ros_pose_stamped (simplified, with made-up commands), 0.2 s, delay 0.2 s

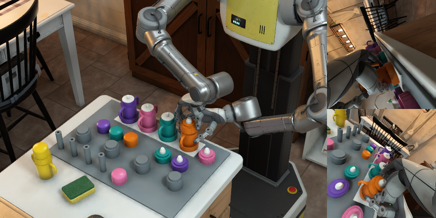R 538 29 118, 0 0 -100, -3 -100 0, 50, tips 13 17 134, 26 84 135, 6 83 135, -11 46 60. L 535 29 54, 94 -12 -32, 12 99 0, 49, tips 13 -18 134, 24 -83 135, 6 -83 135, -11 -83 131. Base. Camera 1700 908 1366, -59 -51 -63, -63 77 -3
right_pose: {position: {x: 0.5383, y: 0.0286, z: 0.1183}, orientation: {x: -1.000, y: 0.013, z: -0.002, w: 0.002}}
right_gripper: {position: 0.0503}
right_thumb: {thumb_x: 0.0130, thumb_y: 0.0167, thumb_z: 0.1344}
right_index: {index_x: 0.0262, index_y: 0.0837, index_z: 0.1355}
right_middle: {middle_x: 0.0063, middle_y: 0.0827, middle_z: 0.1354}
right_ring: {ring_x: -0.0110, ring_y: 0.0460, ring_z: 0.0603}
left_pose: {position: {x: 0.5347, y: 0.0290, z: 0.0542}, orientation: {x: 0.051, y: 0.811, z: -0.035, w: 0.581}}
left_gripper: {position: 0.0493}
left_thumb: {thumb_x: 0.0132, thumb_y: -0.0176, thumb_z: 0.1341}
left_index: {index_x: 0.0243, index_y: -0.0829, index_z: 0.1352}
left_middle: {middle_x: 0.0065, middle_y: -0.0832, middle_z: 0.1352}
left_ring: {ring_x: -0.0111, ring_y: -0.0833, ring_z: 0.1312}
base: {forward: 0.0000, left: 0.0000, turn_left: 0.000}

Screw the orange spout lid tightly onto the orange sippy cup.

right_pose: {position: {x: 0.5377, y: 0.0292, z: 0.1180}, orientation: {x: -0.905, y: 0.426, z: -0.002, w: 0.000}}
right_gripper: {position: 0.0353}
right_thumb: {thumb_x: 0.0159, thumb_y: 0.0471, thumb_z: 0.1271}
right_index: {index_x: 0.0242, index_y: 0.0697, index_z: 0.1332}
right_middle: {middle_x: 0.0062, middle_y: 0.0698, middle_z: 0.1315}
right_ring: {ring_x: -0.0110, ring_y: 0.0456, ring_z: 0.0620}
left_pose: {position: {x: 0.5348, y: 0.0295, z: 0.0536}, orientation: {x: 0.050, y: 0.812, z: -0.036, w: 0.581}}
left_gripper: {position: 0.0343}
left_thumb: {thumb_x: 0.0191, thumb_y: -0.0724, thumb_z: 0.1111}
left_index: {index_x: 0.0220, index_y: -0.0500, index_z: 0.1252}
left_middle: {middle_x: 0.0055, middle_y: -0.0653, middle_z: 0.1302}
left_ring: {ring_x: -0.0111, ring_y: -0.0752, ring_z: 0.1298}
base: {forward: 0.0001, left: -0.0001, turn_left: 0.000}
